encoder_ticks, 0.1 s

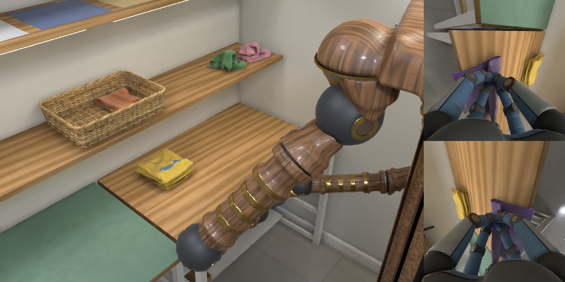R joints -48 -18 15 98 -36 -42 -80, 578 -108 71, 78 -1 -63, -44 71 -55, 2, tips 0 -9 180, 10 4 179, 0 12 181, -11 -2 183. L joints 56 47 -137 101 -17 -64 -36, 582 128 73, 71 0 -71, 50 71 50, 0, tips 0 6 181, 11 -5 178, 2 -13 184, -10 -3 181. Torso joints 580. Base. Camera -210 918 1196, 59 -59 -55, -72 -69 -3
1506,1843,2213,3160,1643,1573,1134,2,0,-9,180,10,4,179,0,12,181,-11,-2,183,2684,2582,491,3192,1856,1315,1634,0,0,6,181,11,-5,178,2,-13,184,-10,-3,181,580,0,0,2048

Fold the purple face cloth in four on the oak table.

1523,1825,2179,3138,1550,1609,1228,0,0,25,155,-33,0,141,0,-37,139,39,0,138,2700,2565,456,3178,1796,1312,1670,0,0,-31,154,-30,0,143,0,41,139,37,0,139,580,0,0,2048
